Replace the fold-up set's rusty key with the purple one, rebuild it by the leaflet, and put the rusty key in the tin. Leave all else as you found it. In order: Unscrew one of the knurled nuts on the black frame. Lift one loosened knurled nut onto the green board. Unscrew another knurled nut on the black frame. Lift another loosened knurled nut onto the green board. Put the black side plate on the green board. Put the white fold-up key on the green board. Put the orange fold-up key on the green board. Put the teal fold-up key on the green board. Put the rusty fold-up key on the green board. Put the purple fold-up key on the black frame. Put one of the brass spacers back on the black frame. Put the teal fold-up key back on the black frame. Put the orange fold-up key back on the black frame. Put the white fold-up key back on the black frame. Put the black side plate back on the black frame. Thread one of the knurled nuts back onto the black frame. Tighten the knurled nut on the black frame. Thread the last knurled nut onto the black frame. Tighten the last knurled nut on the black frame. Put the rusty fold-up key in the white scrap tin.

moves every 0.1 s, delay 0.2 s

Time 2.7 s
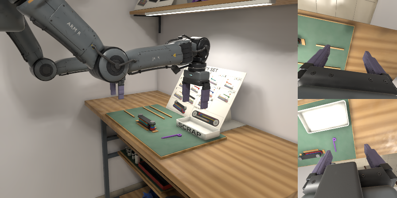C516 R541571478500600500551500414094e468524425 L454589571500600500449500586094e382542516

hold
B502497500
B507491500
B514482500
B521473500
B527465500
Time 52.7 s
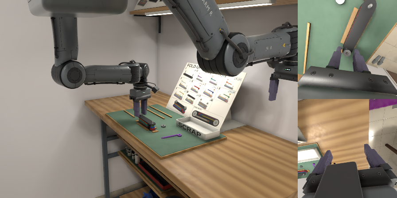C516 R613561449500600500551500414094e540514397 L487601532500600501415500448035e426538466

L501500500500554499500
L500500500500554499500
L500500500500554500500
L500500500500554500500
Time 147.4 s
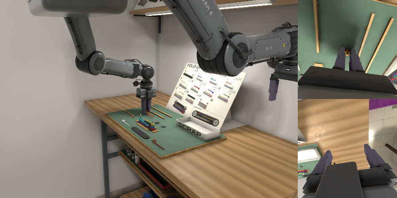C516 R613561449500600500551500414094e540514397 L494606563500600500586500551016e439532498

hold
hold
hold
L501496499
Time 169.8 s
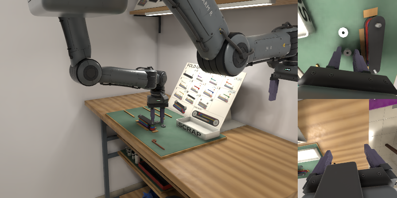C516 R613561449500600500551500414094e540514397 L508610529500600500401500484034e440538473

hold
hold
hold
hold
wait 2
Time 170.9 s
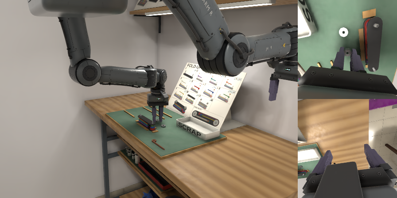C516 R613561449500600500551500414094e540514397 L507603529500600500403500477021e438538473

L487488502500450500500
L487491502500448500500
L487494502500448500500
L486495502500448501500
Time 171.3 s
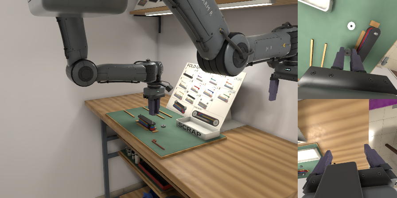C516 R613561449500600500551500414094e540514397 L502598530501600500437501422021e435538474

L486495502500448501500
L487495502500448500500
L487496502500448500500
L487497502500448500500e490500506
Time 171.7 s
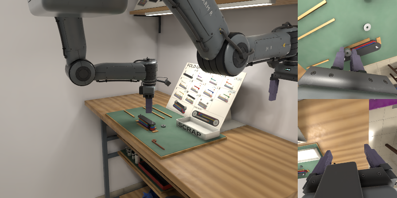C516 R613561449500600500551500414094e540514397 L495595531500600501523500403021e433538478

L487498503500448500500e488500501
L486499502499448500500e489500500
L488502502500451500500e495500498
L489506501500456500500e499500494
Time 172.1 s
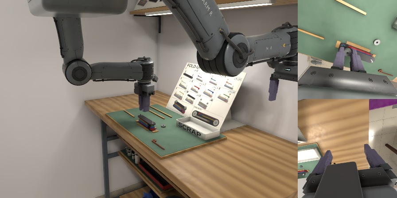C516 R613561449500600500551500414094e540514397 L490595532500600500580500441021e429538480

L493507500500474500500e502501492
L498505500500492501500e502501495
Le502500498
L500500501500500500500
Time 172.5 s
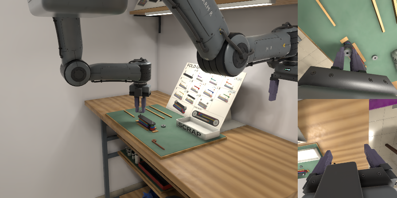C516 R613561449500600500551500414094e540514397 L487597532499600500598501478021e429538477

L500500500
hold
hold
L500501500
L500503500
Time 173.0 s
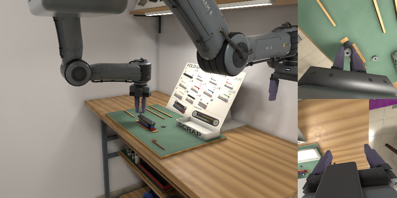C516 R613561449500600500551500414094e540514397 L487597532499600500598501479021e430538477

L500505500
L500506500
L500506500
L500506500
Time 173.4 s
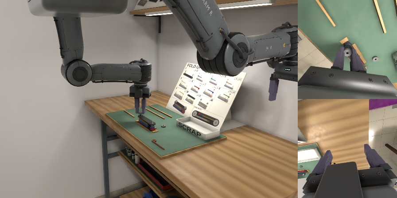C516 R613561449500600500551500414094e540514397 L487599532499600500598500478021e432538474

hold
hold
L500502500500522500500
L500502500500545500500
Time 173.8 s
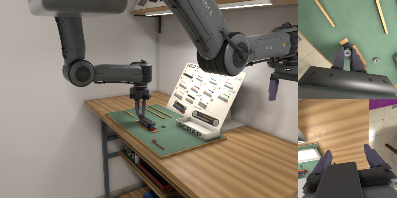C516 R613561449500600500551500414094e540514397 L487600532500600500598500479021e433538473

L500502500500553500500
L500502500500554500500
L500502500500554499500
L501502500500554499500
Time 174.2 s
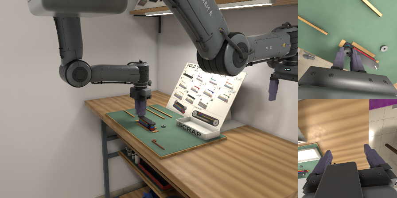C516 R613561449500600500551500414094e540514397 L487600532499600500566500425021e429538470

L501502499500554500500
L501502499500554500500
L501502499500555499500
L501502499500555499500
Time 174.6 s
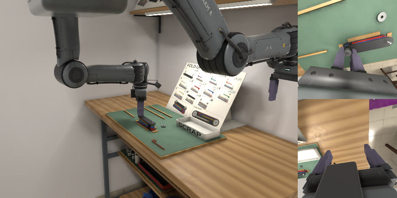C516 R613561449500600500551500414094e540514397 L487600532499600500490500400021e427538468

L501502499500554500500
L501502499500554500500
L500502499500554500500
L500502499500554500500
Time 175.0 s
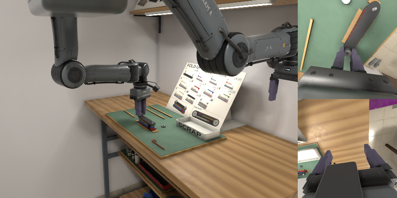C516 R613561449500600500551500414094e540514397 L487600532500600500415500448021e426538466

L500502499500554500500
L500502499500554500500
L500502499500554500500
L500502499500554501500
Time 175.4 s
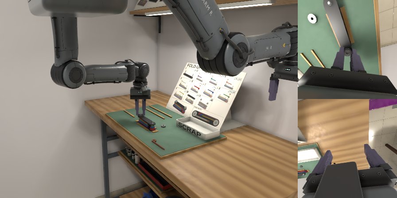C516 R613561449500600500551500414094e540514397 L487600532501600500404501527021e427538465

L500502499500554501500
L500502499500554500500
L500502499500554500500e508501510
L500502499500554500500
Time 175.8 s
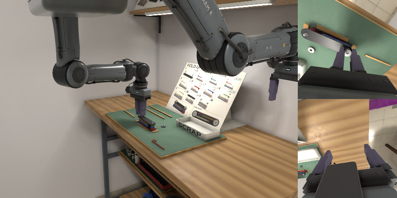C516 R613561449500600500551500414094e540514397 L487600532500600500445500583021e429538467

L499502499500555501500
L499502499500555501500
L499502499500554501500
L499502499500554500500e502499509
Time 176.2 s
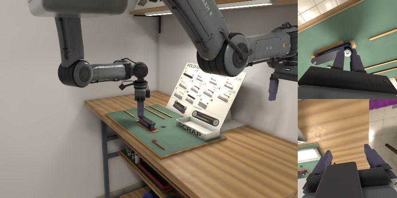C516 R613561449500600500551500414094e540514397 L487601532500600500524500597021e432539472

L499502499500554500500e499499503
L499502500500554501500e497500500
L500502500500554501500e497500501
L500502500500554500500e497499503
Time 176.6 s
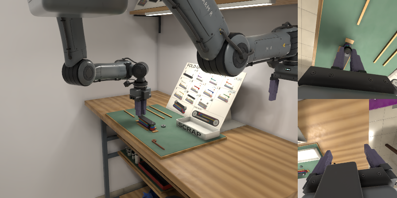C516 R613561449500600500551500414094e540514397 L487601532500600500587500549021e433538473

L500502500500554500500e497500502
L500502500500554500500e497500503
L500502500500554500500e497500503
L500502500500551500514e496499502
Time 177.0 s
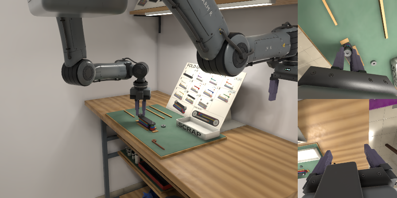C516 R613561449500600500551500414094e540514397 L487601532499600500595501470021e433538474

L500502500500532500500
hold
L500502500500502500500
L500501500
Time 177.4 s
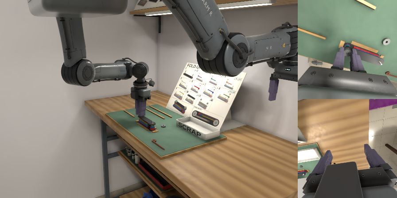C516 R613561449500600500551500414094e540514397 L487601532500600500563500422026e433538474

hold
hold
hold
L500500500500477500500
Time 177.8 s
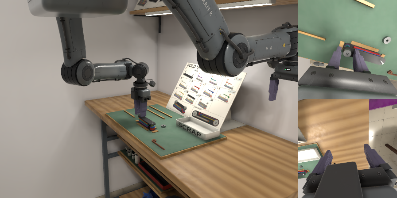C516 R613561449500600500551500414094e540514397 L487601532499600500563501422035e432538474

L500500500500454500500
L500500499500446500500
L500500500500446500500
L500500500501446500500
